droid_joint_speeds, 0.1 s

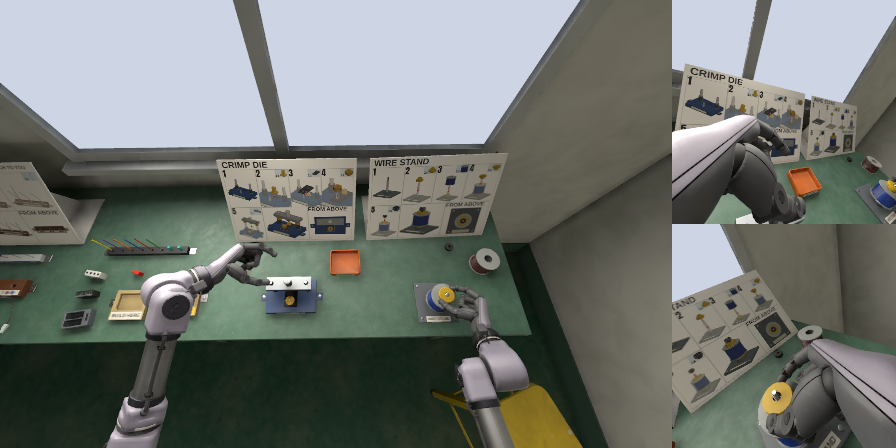R joints -29 16 109 4 -24 85, 397 -324 105, 56 57 -60, 64 -76 -13, 24, tips 15 19 124, 23 71 125, 5 45 62, -12 43 56, -28 40 51. L joints -7 23 121 65 -62 25, 440 172 232, -7 -82 -57, -100 9 0, 37, tips 15 -11 125, 24 -81 126, 5 -44 74, -11 -40 66, -27 -38 59. Torso joints 578. Base. Head 0 62. Camera 224 0 872, 47 0 -88, 0 -100 0

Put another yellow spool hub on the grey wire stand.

[0.03, -0.03, -0.05, 0.02, 0.02, -0.05, 0.91, -0.010, -0.070, 0.020, 0.010, 0.059, 0.020, 0.000, 0.000, 0.000, 0.000, 0.000, 0.000, 0.000, 0.000, 0.000, 0.00, 0.00, 0.00, 0.00, 0.00, 0.00, 0.62, 0.000, 0.000, 0.000, 0.000, 0.000, 0.000, 0.000, 0.000, 0.000, 0.000, 0.000, 0.000, 0.000, 0.000, 0.000, 0.000, 0.000, 0.000, 0.00, 0.00, 0.00]
